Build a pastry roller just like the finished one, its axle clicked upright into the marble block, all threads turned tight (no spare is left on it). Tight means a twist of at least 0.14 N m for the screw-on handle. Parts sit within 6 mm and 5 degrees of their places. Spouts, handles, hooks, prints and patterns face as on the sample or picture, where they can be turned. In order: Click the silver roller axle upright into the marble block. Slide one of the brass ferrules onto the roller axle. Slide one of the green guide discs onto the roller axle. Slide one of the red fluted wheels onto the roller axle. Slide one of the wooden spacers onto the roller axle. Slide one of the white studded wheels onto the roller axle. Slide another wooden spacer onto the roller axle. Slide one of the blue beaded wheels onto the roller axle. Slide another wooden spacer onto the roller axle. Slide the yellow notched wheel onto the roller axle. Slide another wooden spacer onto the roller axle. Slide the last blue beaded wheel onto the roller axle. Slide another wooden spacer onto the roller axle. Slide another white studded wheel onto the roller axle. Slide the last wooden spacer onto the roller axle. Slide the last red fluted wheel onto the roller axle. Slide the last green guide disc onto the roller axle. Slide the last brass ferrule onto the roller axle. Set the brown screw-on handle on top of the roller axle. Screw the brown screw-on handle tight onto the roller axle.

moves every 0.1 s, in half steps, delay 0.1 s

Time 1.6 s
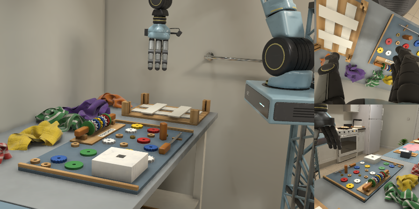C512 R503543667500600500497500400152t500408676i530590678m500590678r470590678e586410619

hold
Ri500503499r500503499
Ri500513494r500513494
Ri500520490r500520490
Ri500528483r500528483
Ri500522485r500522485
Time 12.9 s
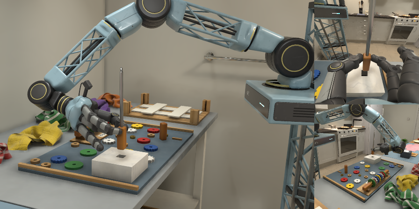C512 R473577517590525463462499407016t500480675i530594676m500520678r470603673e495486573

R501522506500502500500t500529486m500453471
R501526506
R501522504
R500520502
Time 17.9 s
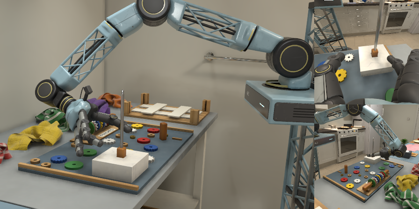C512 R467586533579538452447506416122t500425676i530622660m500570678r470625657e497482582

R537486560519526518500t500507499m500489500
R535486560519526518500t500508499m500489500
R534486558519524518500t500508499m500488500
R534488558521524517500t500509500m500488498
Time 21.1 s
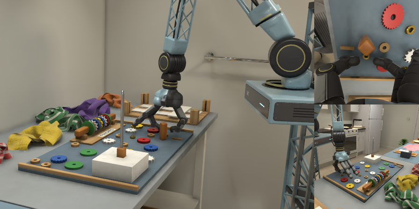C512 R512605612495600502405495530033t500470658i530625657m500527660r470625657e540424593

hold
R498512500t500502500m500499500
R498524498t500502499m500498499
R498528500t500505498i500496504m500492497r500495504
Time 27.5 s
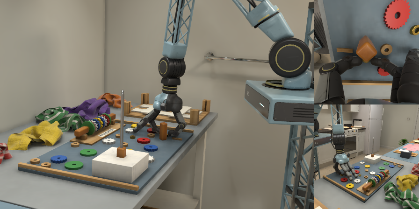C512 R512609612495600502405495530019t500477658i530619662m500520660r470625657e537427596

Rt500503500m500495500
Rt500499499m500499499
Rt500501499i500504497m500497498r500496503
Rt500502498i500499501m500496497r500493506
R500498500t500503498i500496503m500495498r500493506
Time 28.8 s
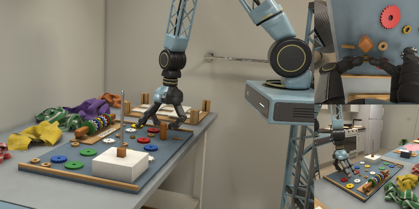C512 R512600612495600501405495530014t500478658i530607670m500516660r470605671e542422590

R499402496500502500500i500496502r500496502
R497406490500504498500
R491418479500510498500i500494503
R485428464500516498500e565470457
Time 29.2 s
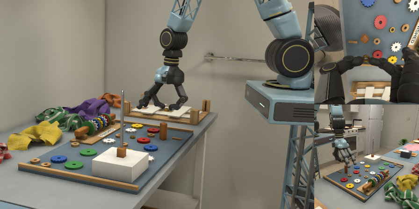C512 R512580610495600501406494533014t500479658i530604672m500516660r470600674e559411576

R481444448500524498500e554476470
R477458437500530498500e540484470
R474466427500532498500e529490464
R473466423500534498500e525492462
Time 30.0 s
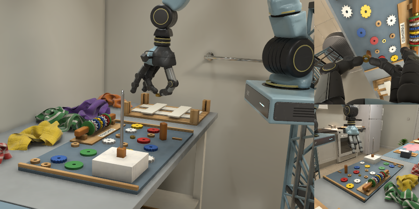C512 R502561582497600503430496571014t500479658i530601673m500516660r470600674e576404560

R473466421498536500500
R473466421498536500500
R471466421498536500500
R471466421498536498500
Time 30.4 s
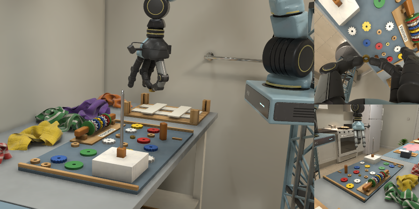C512 R496553564498600503451497587014t500479658i530601673m500516660r470600674e580403554

R473466421498536498500
R473466421498534500500
R473466421498534500500
R473466421498536500500
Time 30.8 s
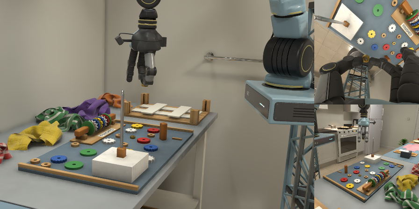C512 R490546547499600502476498597014t500479658i530601673m500516660r470600674e581404548

R471466421498536500500
R471466421498536498500
R473472421498534498500
R473484423498534500500e489516453
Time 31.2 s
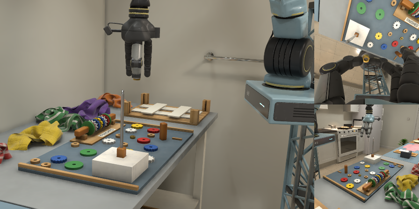C512 R484539530500600502503498600014t500479658i530601673m500516660r470600674e581406541

R477500435498530500500e488518455
R483514450498522500500e485518464
R490522471498512500500e487512476
R496522486e490508485
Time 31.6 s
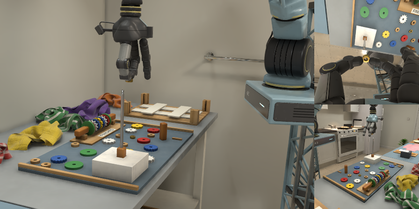C512 R480539517501600501523499597014t500479658i530601673m500516660r470600674e578410532

R500516498498502502500e495504493
hold
hold
hold
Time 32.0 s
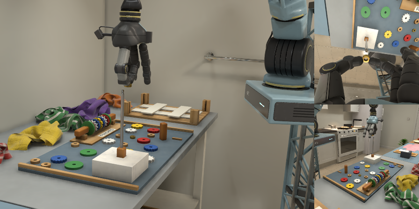C512 R480542516500600500524500597014t500479658i530601673m500516660r470600674e577411529

R492504503
R485508506
R481508507
R483506506
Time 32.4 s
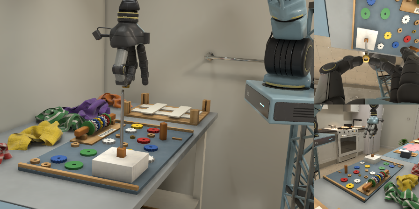C512 R478543517500600500524500597014t500479658i530601673m500516660r470600674e575411529

R490504503
R496504501
R500508500
R502514500
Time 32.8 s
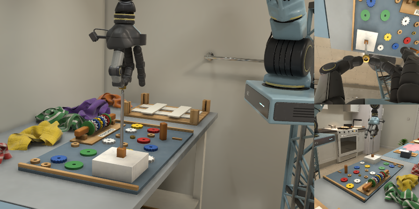C512 R476544517500600500524500597014t500479658i530601673m500516660r470600674e573413528

R502518500
R500520500
R500522502
R500522502
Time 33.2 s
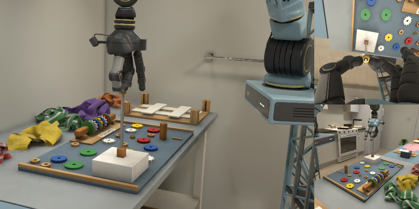C512 R476548517500600500524500597014t500479658i530601673m500516660r470600674e571414527

hold
R500504500
hold
hold
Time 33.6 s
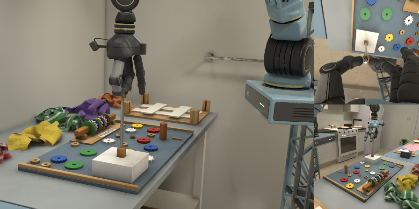C512 R476551517500600500524500597014t500479658i530601673m500516660r470600674e570415526

R498508500499500492500
R498518502496500484500
R496534503493500477500
R496542503492500469500
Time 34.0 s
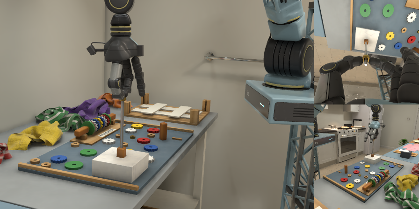C512 R476554517507600498524500597014t500479658i530601673m500516660r470600674e566417525

R496548503491500465500
R494550503491500465500
R496548503491500465500
R496548501491500465500
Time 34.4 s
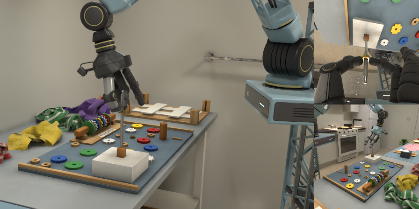C512 R476563517531595493524499597014t500479658i530601673m500516660r470600674e549427523

R498552502492500473500
R500556502493500481500
R500560502
R500566500497500496500
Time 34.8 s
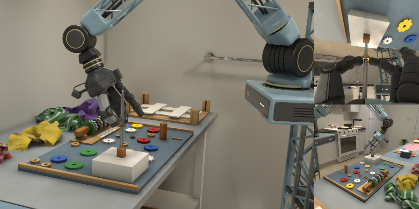C512 R476575517548587489524500597013t500479658i530601673m500516660r470600674e534441523

R500562500
R500554502
R500540502
R500524500e494516489
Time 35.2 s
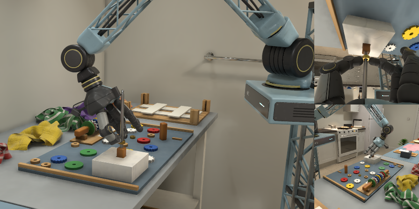C512 R476587517549586488524500597013t500479658i530601673m500516660r470600674e527448521

R500512500
hold
hold
R500500502t500502499m500498499
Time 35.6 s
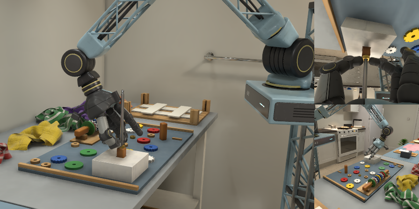C512 R475589517549587488524500597013t500479658i530601673m500516660r470600674e526451520

R500498502t500501500m500499500
Rt500499500m500501500
R498498500
R480492505t500498500m500502500
R459486510t500497500i500507496m500504500r500507496
R441484514501496504500t500494499i500514491m500508500r500515491
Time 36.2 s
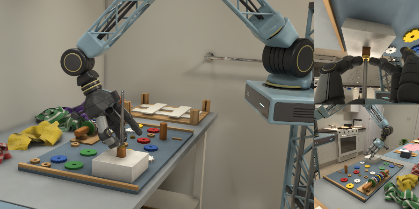C512 R473588518548587488524500597016t500478659i530601673m500517660r470600674e525452521

R435486515499490508500t500491500i500516490m500510500r500518488
R441496512498482514500t500489501i500513491m500511500r500515489
R453508509499476520500t500489502i500510492m500512501r500511492
R462514503499472524500t500488507i500507494m500512506r500507495
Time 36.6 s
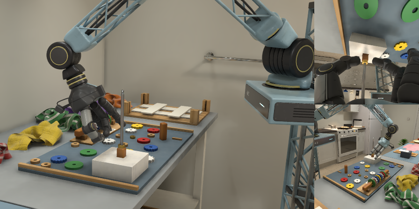C512 R461586521544589491516502599033t500470658i530617663m500527660r470617663e522454523

R464516501497470525500t500489510i500505496m500512510r500504497
R462516503497470525500t500494508
R462516505497472525500t500498504m500503505
R464516505500472526500t500499502
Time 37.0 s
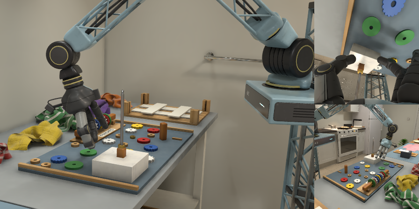C512 R452590522530595497494505600060t500457667i530624657m500541669r470624658e523453522

R464518505500472526500t500499500
R464518505498472527500t500500499
R464520505497472525500t500501498
R471526506499476520500t500500499
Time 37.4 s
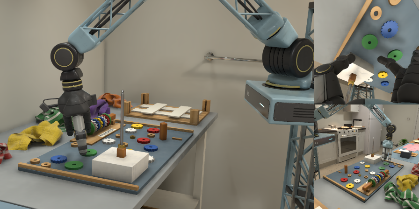C512 R444594523512599500472503596062t500456669i530624657m500541671r470624657e524451522

R478532503498482516500
R488534502499490510500
R496530503
R500520500
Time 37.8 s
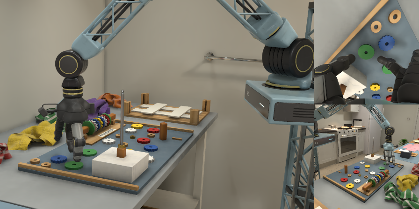C512 R438600523501600500459500591062t500456668i530624657m500541671r470624657e523453524

hold
hold
hold
R500510498
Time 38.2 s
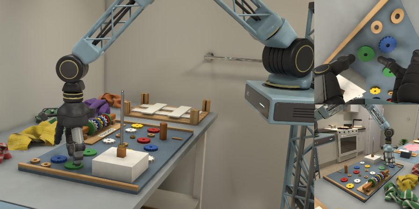C512 R438603523500600500459500591062t500456668i530624657m500541671r470624657e522454523

R501522496
R501526496
R500522498
R500514502
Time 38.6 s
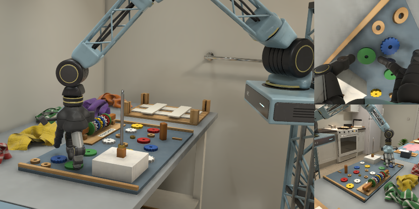C512 R438606523500600500459500591062t500456668i530624657m500541671r470624657e521456523

hold
hold
R500502502t500502498m500499498
Rt500505493m500495493
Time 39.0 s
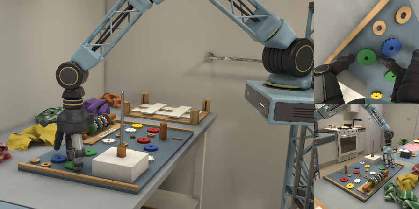C512 R438607523500600500459500591062t500456668i530624657m500541671r470624657e520457523

R500504502m500495493
R500506500t500504494m500496492
R500508500m500496495
R500508500t500501498m500496497
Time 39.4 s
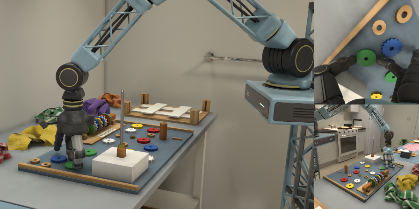C512 R438609523500600500459500591050t500462661i530624657m500535662r470624657e520457523

Rt500501498m500496499
Rt500500503m500499500
R500498500t500500505i500496503m500496499r500498502
Ri500493506r500495504
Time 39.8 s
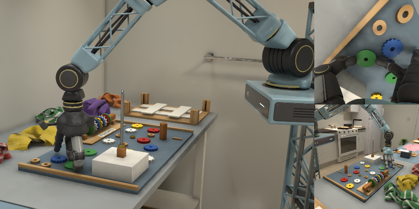C512 R438609523500600500459500591048t500462659i530624657m500533660r470624657e519458523

R500496500t500503500i500492506m500494498r500494505
R500494500t500504496i500492506r500494505
R502490500t500505496i500492506r500493505
R502482500i500493505
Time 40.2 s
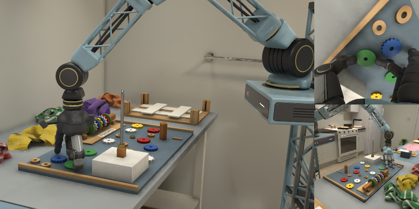C512 R438608523500600500459500591046t500463661i530615665m500532660r470618663e520457523

R500468500i500492505m500494499r500495504
R502452500500502500500t500505498i500494504m500493498r500493505
R512430498500508500500i500493504m500492498r500493505
R520408497500514500500t500506498i500492504m500491497r500496502
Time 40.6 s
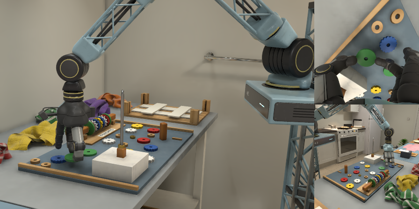C512 R439600523500600500460500592046t500463660i530606670m500532661r470610669e523453523

R530398496500520500500r500497502e559438492
R532400496500524500500i500493503r500496502e563440489
R533400493500524498500r500495503
R532400496500524498500
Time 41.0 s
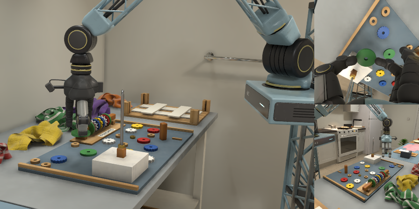C512 R445579522499600500475500597046t500463660i530598674m500532661r470605672e535440522

R534400497502524498500i500498501r500496502
R534400495502524500500
R533400493500524500500
R533402493500524498500i500499501r500498501
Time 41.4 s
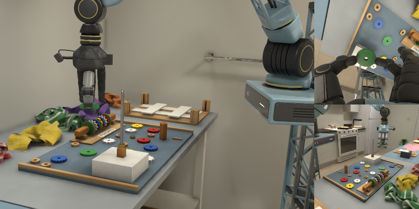C512 R452557521499600500493500600046t500463660i530596676m500532661r470600674e549428523

R539410492500524498500
R549426491502524498500
R565454491502524498500
R577482489500522498500r500498501
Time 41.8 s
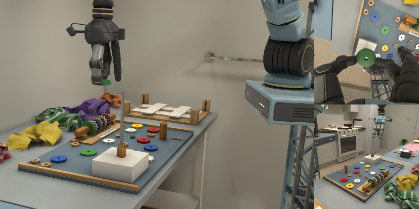C512 R462540519499600500511500599046t500463660i530595676m500532661r470599675e563418526

R571504490500518498500
R553514491502514500500
R529520494
R512520498500502498500
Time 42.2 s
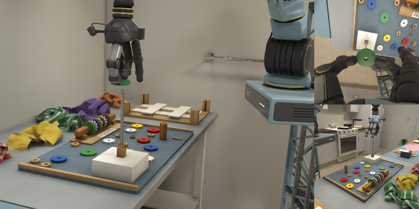C512 R475541517499600500524500597046t500463660i530595676m500532661r470597676e574412528

R504514501
hold
hold
hold
